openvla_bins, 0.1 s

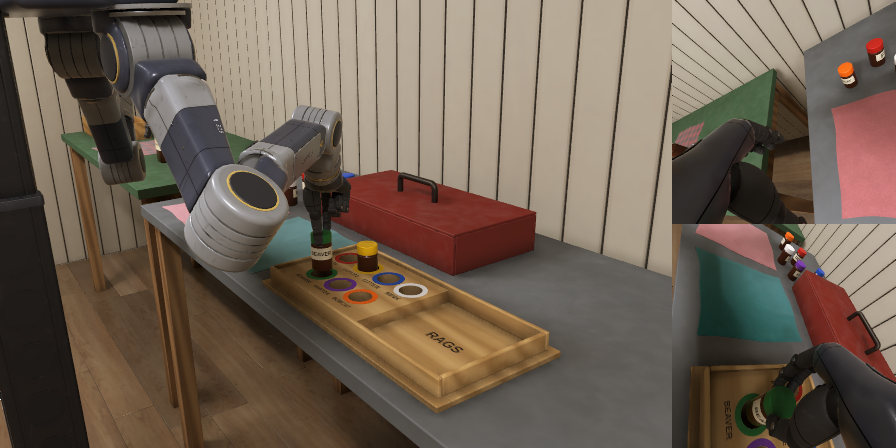R -29 17 1112, 3 95 32, 8 -32 94, 29, tips 15 25 124, 23 69 125, 6 70 125, -10 42 56, -21 41 51. L -452 -249 1646, 4 95 32, -56 28 -78, 96, tips 15 12 123, 21 -106 124, 4 -106 125, -13 -107 122, -28 -104 102. Base. Camera 474, -4 -95 -32

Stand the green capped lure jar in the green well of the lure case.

128 130 128 128 128 128 38 128 128 128 128 128 128 128 128 128 128 128 128 128 128 128 128 128 128 128 128 128 255 128 128 128 128 128 128 128 128 128 128 128 128 128 128 128 128 128 128
